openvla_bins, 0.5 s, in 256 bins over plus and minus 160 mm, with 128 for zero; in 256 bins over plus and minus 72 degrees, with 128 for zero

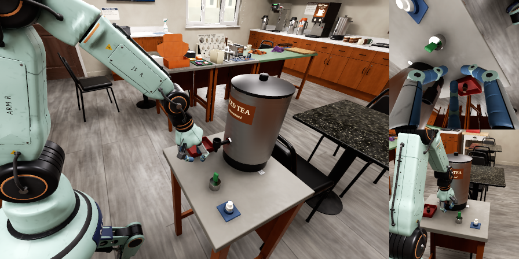R 10 96 654, 27 71 65, -72 -30 63, 31, tips 0 -23 146, 21 12 147, -21 12 147. Camera 1365, 3 -82 -57

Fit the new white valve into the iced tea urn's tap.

181 183 73 116 105 125 56 128 128 128 128 128 128 128 128 128
